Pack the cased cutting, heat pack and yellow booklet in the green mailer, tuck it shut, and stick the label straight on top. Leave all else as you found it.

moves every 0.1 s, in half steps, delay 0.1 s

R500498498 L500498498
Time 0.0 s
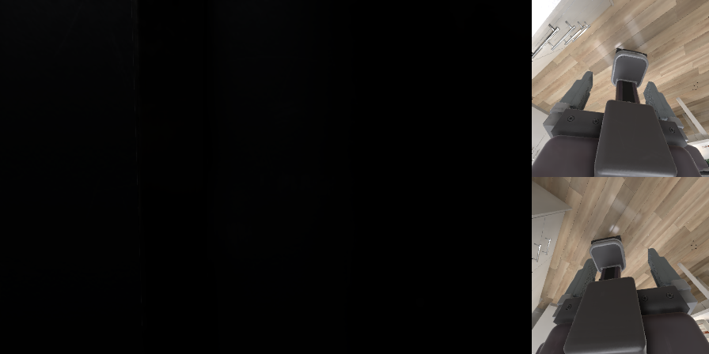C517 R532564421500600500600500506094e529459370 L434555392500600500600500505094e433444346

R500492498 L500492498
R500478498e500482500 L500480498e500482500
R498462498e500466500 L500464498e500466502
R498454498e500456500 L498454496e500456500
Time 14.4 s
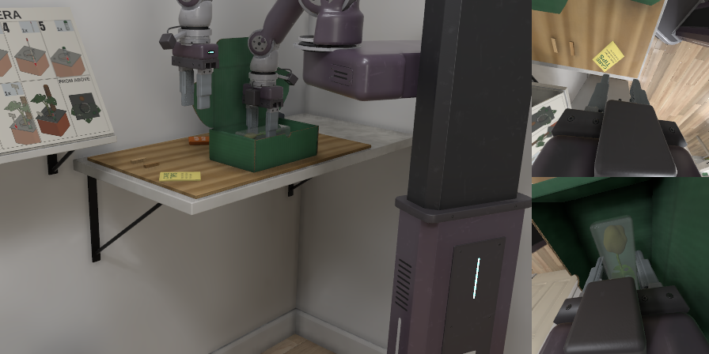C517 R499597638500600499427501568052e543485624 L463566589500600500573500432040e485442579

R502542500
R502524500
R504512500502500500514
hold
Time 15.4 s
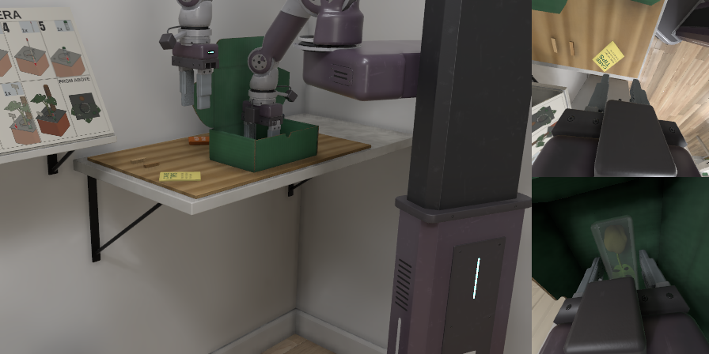C517 R499606638500600500427500568066e542494624 L463567589500600500573500432040e485442579

R506446502 L467510556500516500500
R514428509500500500497 L454516580500520500508
R535424522500498500500 L445520595500522500500
R560432539498496500494 L445522601500522502507
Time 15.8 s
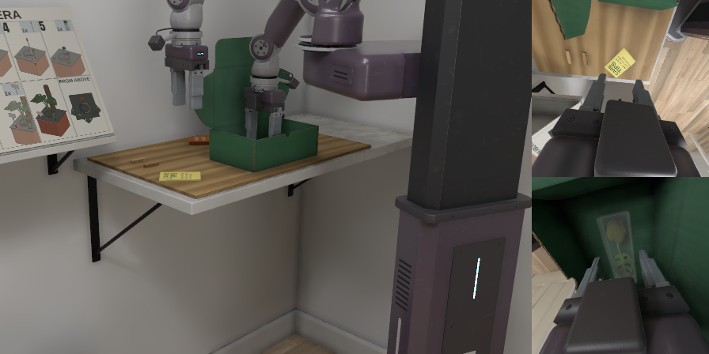C517 R500595639499600501427499568063e544484624 L456569600501600499566499425050e482447587

R581442554 L455524608500522502500
R595448563500498498492 L468526613502522500506
R597450569 L484532615502524500500
R594452573500500498493 L498538616502526502507
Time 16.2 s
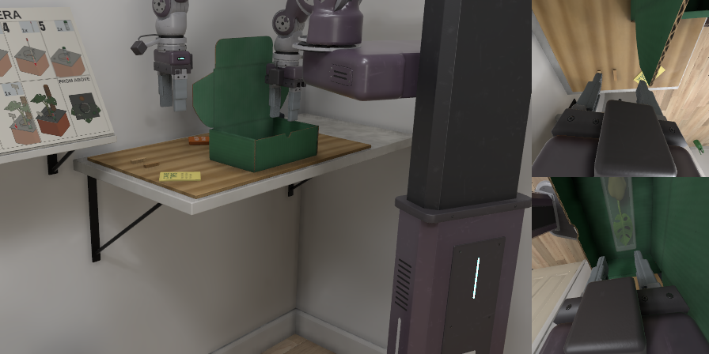C517 R515583650499600500426499567049e554469631 L446575623501600498552498415063e477459600

R594454575 L512544615504526502500
R592456575 L522548613504526502505
R588456575500502496500 L533550610504526502500
R581460568500504496500 L539552608504526502500
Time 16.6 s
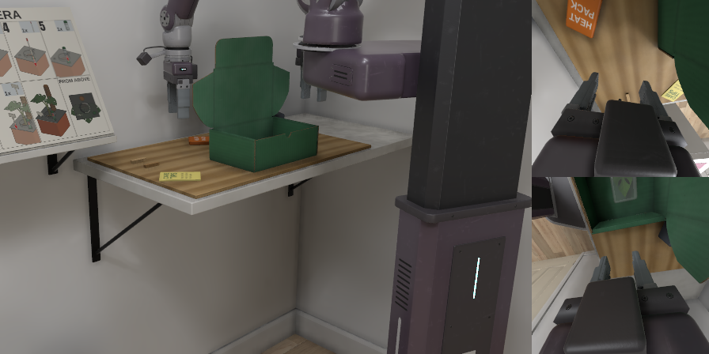C517 R534573665499600500426499567042e567458640 L448585648501600498535498406075e479473615

R562468551 L543550602504524502500
R540478534502502498497 L543548592502522500500
R519488517502500498497 L533534568502516500500
L522522543504510500500
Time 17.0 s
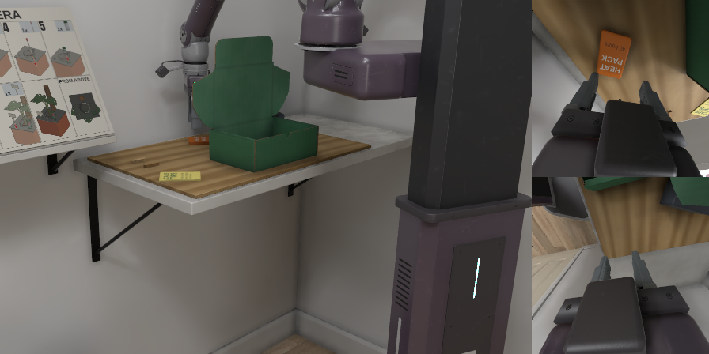C517 R547566677500600500427500569039e576454644 L457596669500600498518498402075e485490626

R502498498 L511510519
hold
hold
L500496500
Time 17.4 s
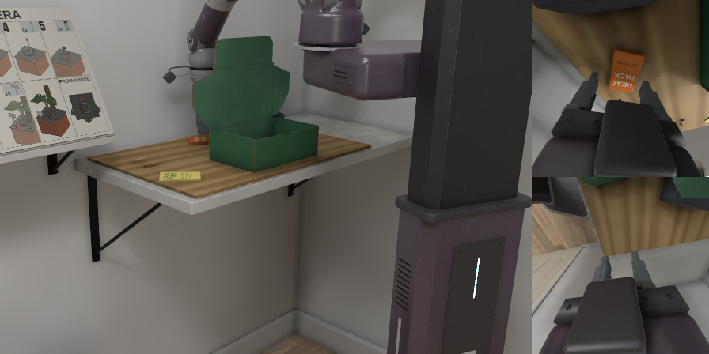C517 R548566677500600500427500568039e577454644 L459599675500600500514500401075e487496629

hold
L502498498500500500497
L504504496500500500497
L506510492500500502497
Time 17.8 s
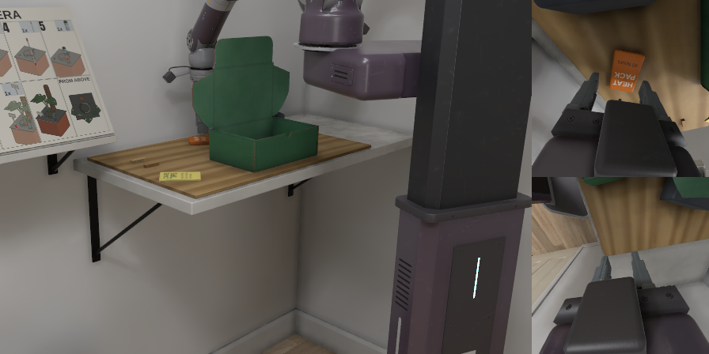C517 R548566677500600500427500568039e577454644 L459599675500600500514500401072e487496629

L508522490
L508530490500500500497
L506530492
L502520496500500500497
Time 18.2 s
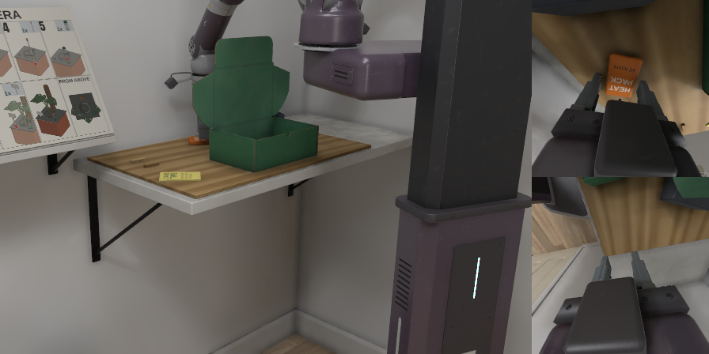C517 R548566677500600500427500568039e577454644 L461604673500600500514500401066e487499629

L502508498
L502500498500500500497
hold
L502498498500500500497
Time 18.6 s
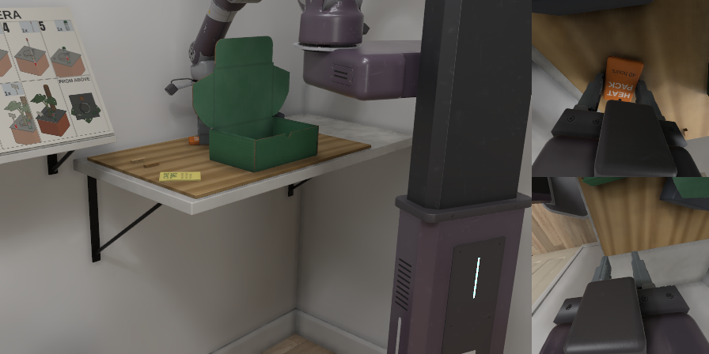C517 R548566677500600500427500568039e577454644 L461607673500600499514500401060e487501629

hold
L502498498500500500497
hold
L502498498502500500497
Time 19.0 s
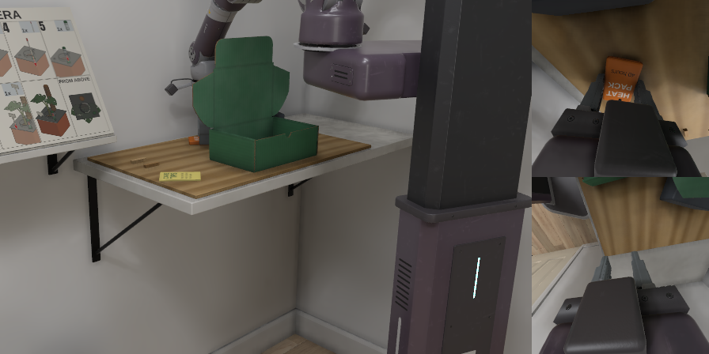C517 R548566677500600500427500568039e577454644 L461607673500600499514499401055e487501629

hold
L502496498500500500497
L502488496500500500497
L498478492500500500497
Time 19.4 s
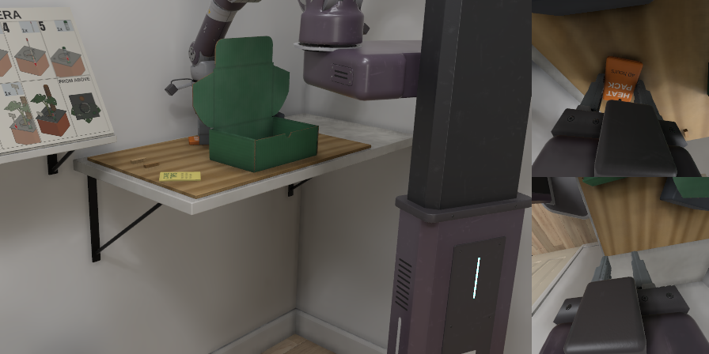C517 R548566677500600500427500568039e577454644 L461607673500600500514500401055e487500629

L487464471500494500497
L477454447500488500497
L464450418500482500497
L455452398498478500497
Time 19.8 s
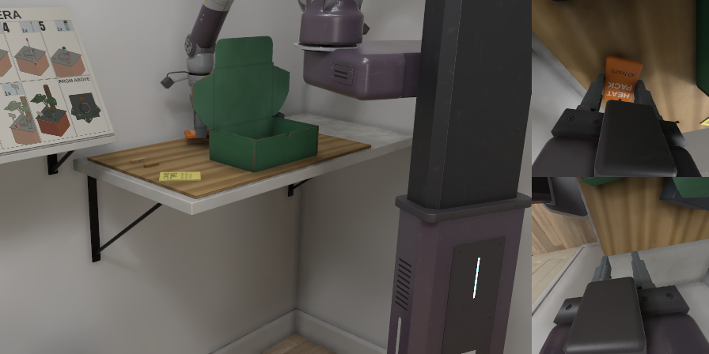C517 R548566677500600500427500568039e577454644 L457599665500600500519500402055e483488624

L452454389498474500497
L454456388498472500497
L458456384498470500497
L466456384498466500497
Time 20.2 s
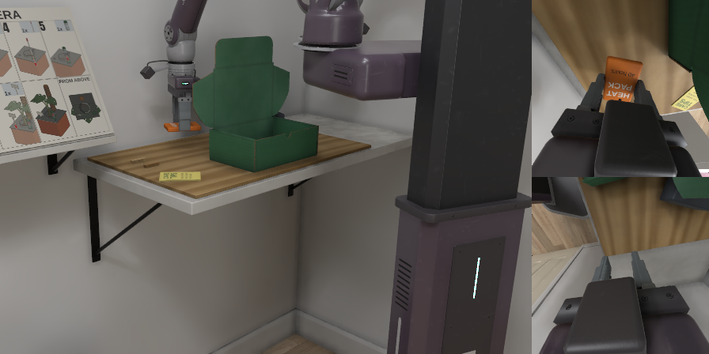C517 R548566677501600500427500568039e577454644 L447591646500600500535500406055e477477614

L480456383498458500497
L500458382498452500497
L530464389498452500497
L559470403498454500497
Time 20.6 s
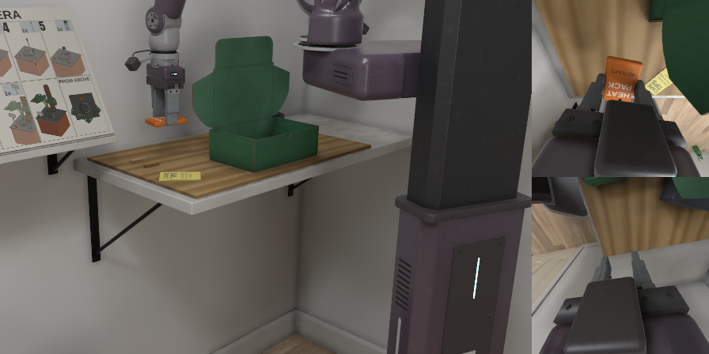C517 R548566677501600500427501568039e577454644 L442582621500600500561500421055e473464599

Re500504502 L588476428498462500497e527446473
L606484453498472500497
L617492486498484500500
L619500516498496498500
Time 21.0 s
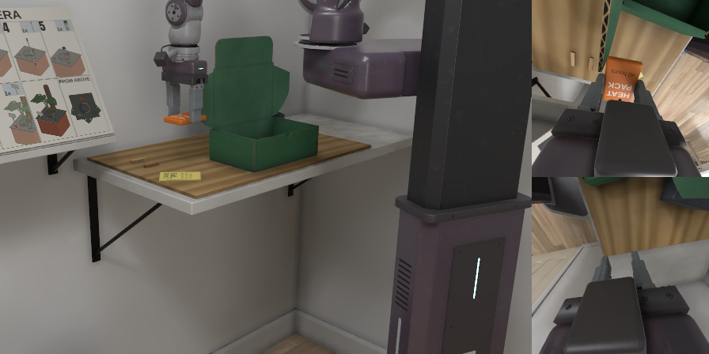C517 R548566677501600500427500568039e577454644 L458577605499600500581501441055e479453592

L614504546500506498500
L605510567500514498500
L594514585500516498500
L583516596502514500500
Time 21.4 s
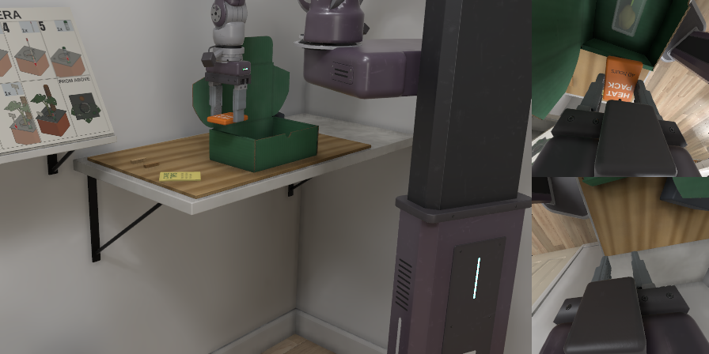C517 R548566677501600500427500568039e577454644 L484579616499600499578500438055e495452607

L575516600502510500500
L565514595502508498497
L548512575502504498497
L530508548502502498497
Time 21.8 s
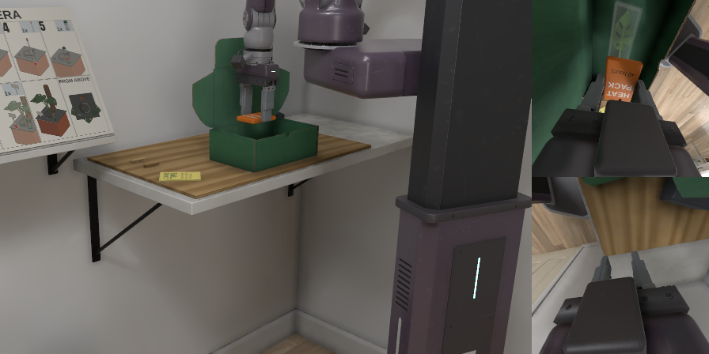C517 R548566677500600500427500568039e577454644 L498582636499600499574500433055e507457618

L515502523
hold
hold
hold
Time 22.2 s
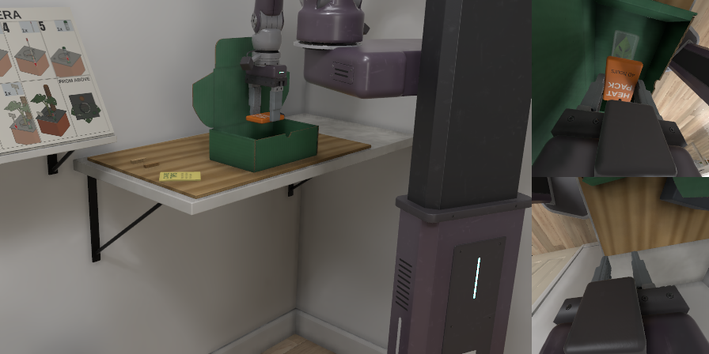C517 R548566677500600500427500568039e577454644 L501583640500600500574500432055e508458620

hold
hold
L502510500
L500524500500502500500
L500542500
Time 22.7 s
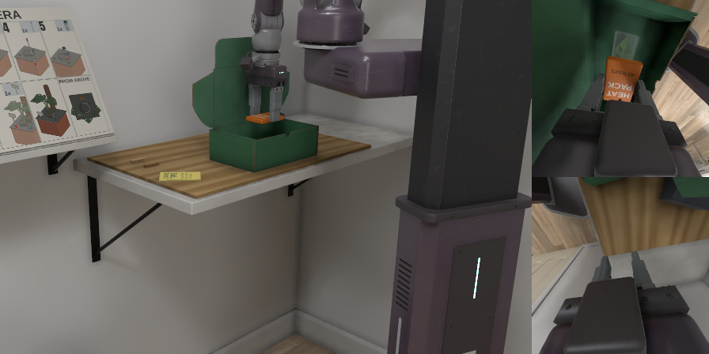C517 R548566677500600500427500568039e577454644 L501584640500600500574500432055e508459620

L500556500
L500558500
L500548498
L500528496
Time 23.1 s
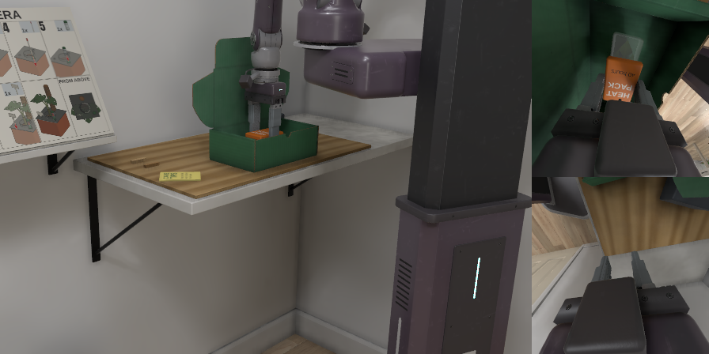C517 R548566677500600500427500568039e577454644 L500595641500600499573499432055e506469625

L500512498500500502512
hold
hold
hold
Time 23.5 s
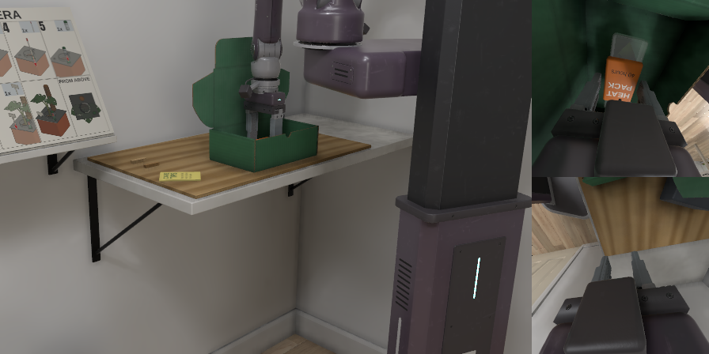C517 R548566677500600500427500568039e577454644 L500599640499600499573500432067e505473627

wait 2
L502498498
hold
L502488498
L500476496
L495460488502490500500
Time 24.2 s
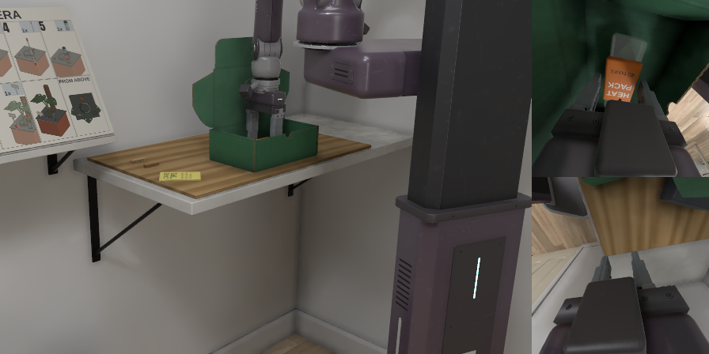C517 R548566677500600500427500568039e577454644 L500598640499600499573500432067e506472626

L487446475502474500503
L472446453500450500500
L459452432500428500503
L446460419502410500500
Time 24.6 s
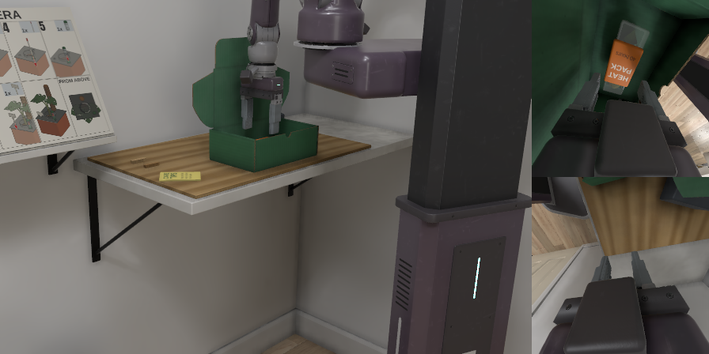C517 R548566677500600500427500568039e577454644 L497589635499600500585501447070e504462620

L438468415502398500503
L432478416500392500500
L428490418498390500500
L424504424500390500500
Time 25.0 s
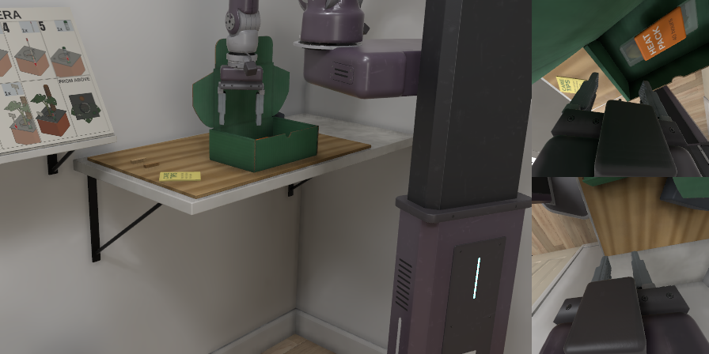C517 R548566677500600500427500568039e577454644 L482582616499600501597501526075e490455603

L424520428500390500505
L423538436500394500500
L427554440500400500500
L433560449500408500500
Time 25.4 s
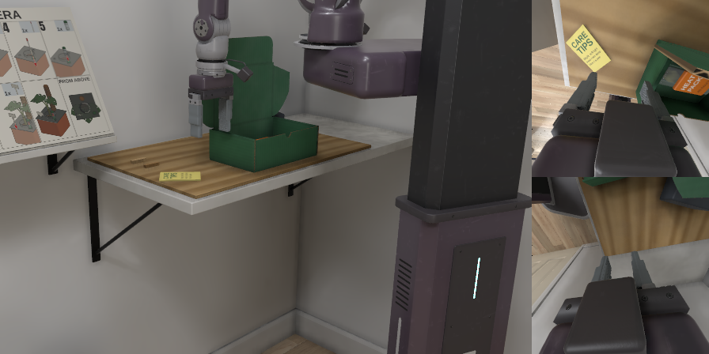C517 R548566677500600500427500568039e577454644 L468586604499600501558500582080e480459595

L444558455500418500500
L460542468498440500500
L475526479498464502500
L489512489500484502500
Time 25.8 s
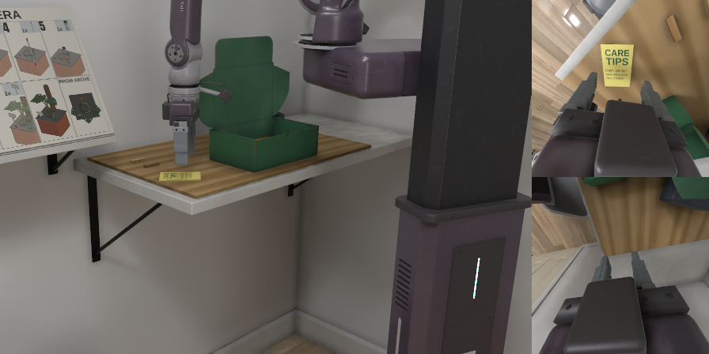C517 R548566677500600500427500568039e577454644 L456598595500600500503500600080e469471588

hold
hold
hold
L502504500500498500497
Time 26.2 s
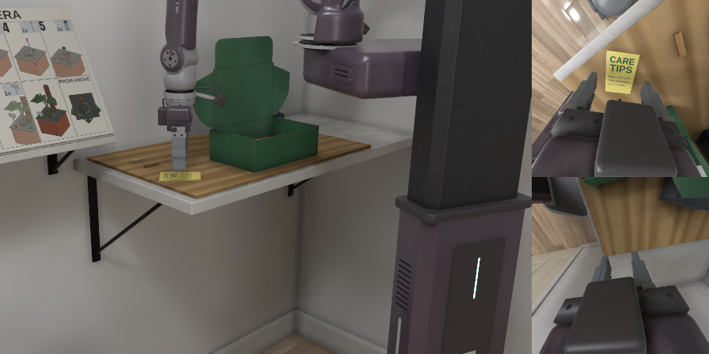C517 R548566677500600500427500568039e577454644 L454600593500600500496500600080e468473587

L502508498500496500497
L500516498500494500497
L500522496500492502500
L502520498500494502497
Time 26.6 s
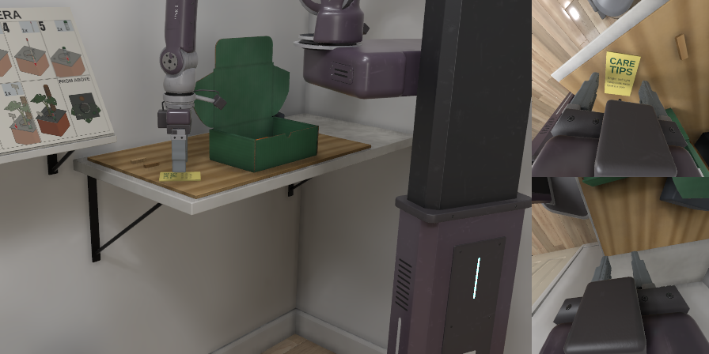C517 R548566677500600500427500568039e577454644 L454603593500600500492500600074e466476588

L504514498500496500500
L502506498500498500497
L502500498
hold
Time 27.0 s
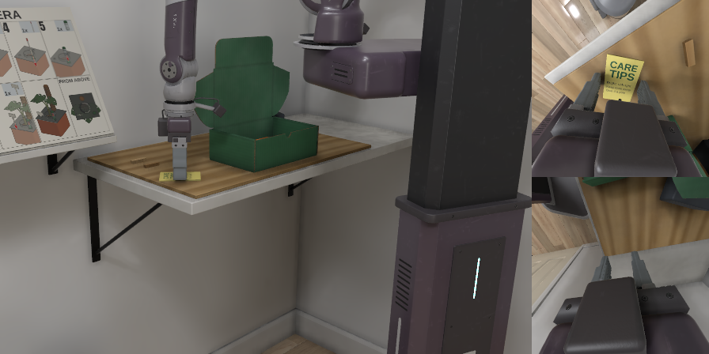C517 R548566677501600500427500568039e577454644 L454606593500600500490500599068e466479588

hold
hold
L502502500
L502506500
L502508498
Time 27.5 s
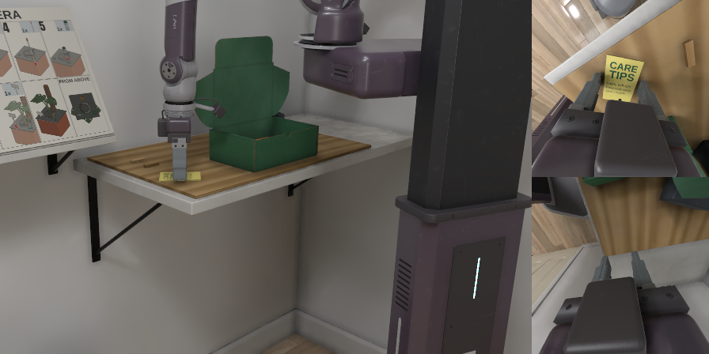C517 R548566677501600500427500568039e577454644 L454606593500600500490500599068e466479588

L502506498
L502506500
L502498498
hold
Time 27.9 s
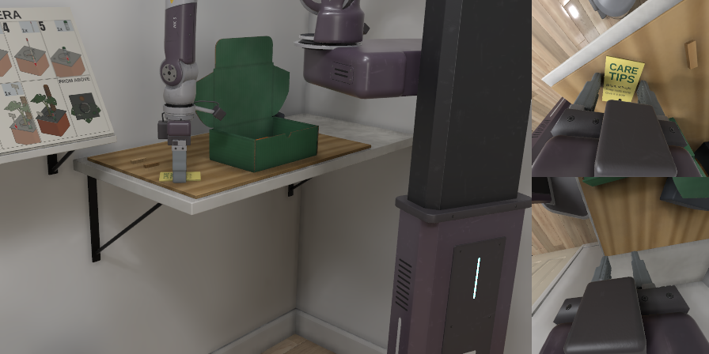C517 R548566677500600500427500568039e577454644 L454607593500600500490500599068e465480588

L500498500
hold
hold
L502498500
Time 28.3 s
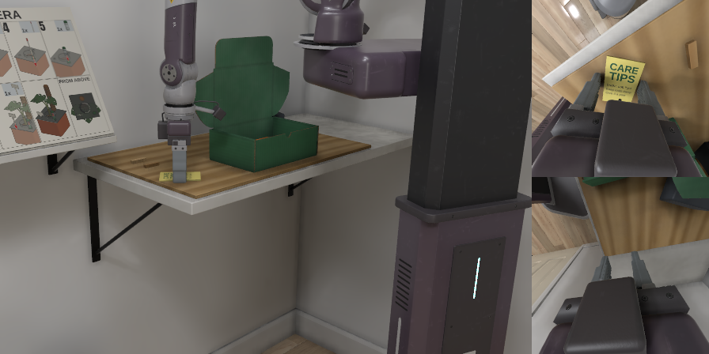C517 R548566677501600500427500568039e577454644 L454607593500600500490500599068e466480588

hold
hold
L502496500500500500497
hold
hold
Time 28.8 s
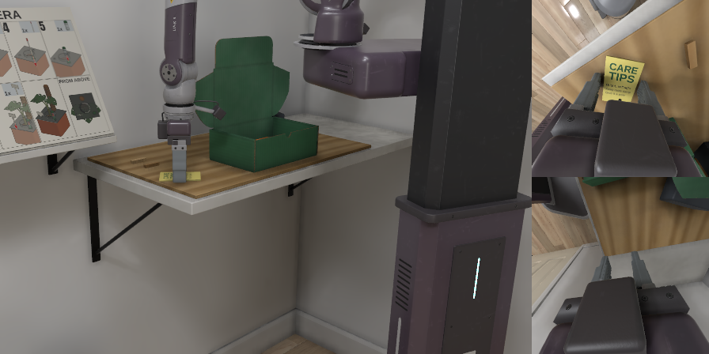C517 R548566677501600500427500568039e577454644 L454607593500600500490500599065e466480588

L502498498500500500497
hold
L502498500500500500497
hold
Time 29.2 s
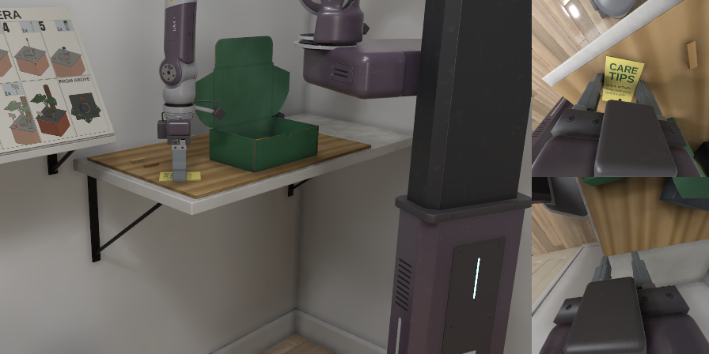C517 R548566677501600500427500568039e577454644 L454607593500600499490501599059e466480588

L504498500500500500497
L504498498
L502498498500500500497
hold
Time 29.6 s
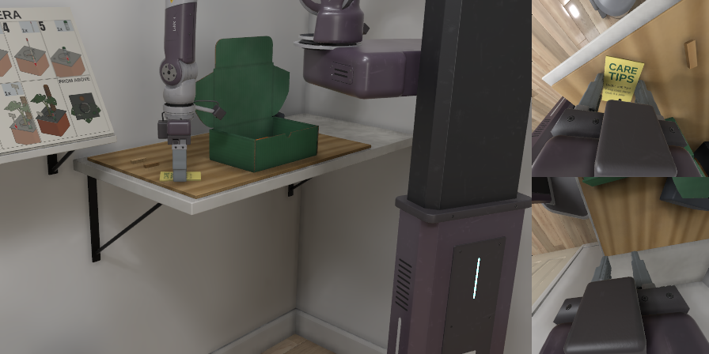C517 R548566677501600500427500568039e577454644 L454607593500600499490501600058e466480588

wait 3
L502498498
hold
hold
L502492498
L504482500500504502500
L516464507502516500500
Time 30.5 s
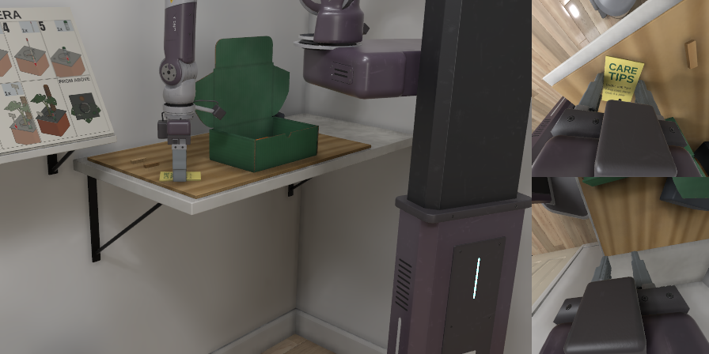C517 R548566677501600500427500568039e577454644 L454607593500600499490501599058e466480588

L531448514500530500500
L547436524500554500500
Re500504500 L560432535500574500500e536432536
L570432544500588498500
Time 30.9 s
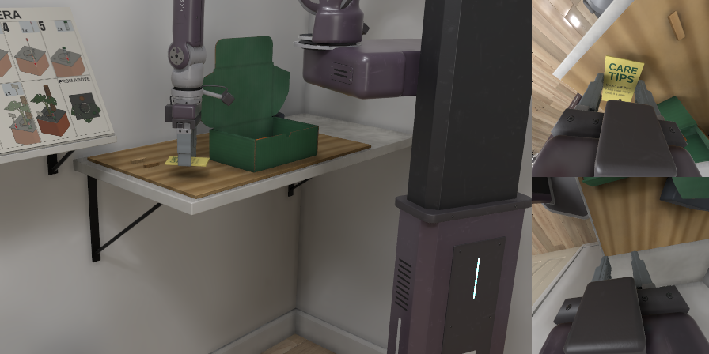C517 R548566677501600500427500568039e577454644 L459597596499600500513500599058e471470590

L576438550500598498500
L577448554500604500500
L579458558500606500500
L579474564500608498500
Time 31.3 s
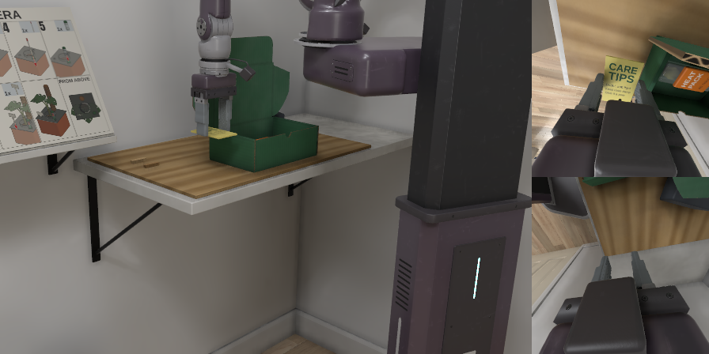C517 R548566677501600500427501568039e577454644 L473583607499600500574501568058e483456599

L575488568500606498500
L559502559500586500500
L542506544500562500500
L534508536500550500500
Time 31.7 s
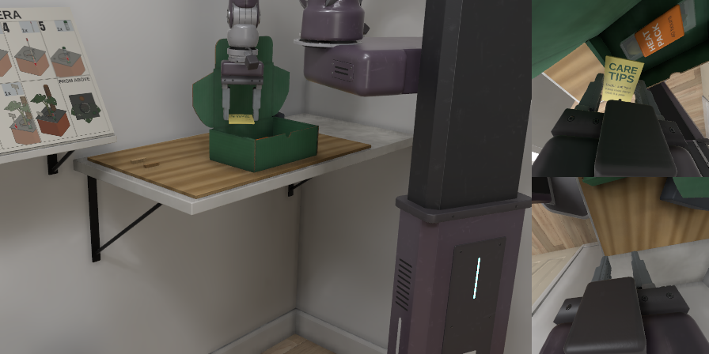C517 R548566677501600500427500568039e577454644 L488579621499600500600501501058e494452611

L530508536500548500500
L532508542502552498500
L538508550500558498500
L539508554500560498500
